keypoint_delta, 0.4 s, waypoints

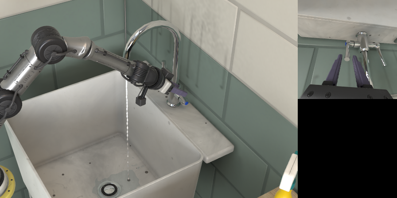R 114 1012 1270, 56 67 49, -60 -9 80, 31. Camera 1443, 1 64 77, 100 -1 0

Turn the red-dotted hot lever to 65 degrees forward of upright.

R496495496505501494495499508
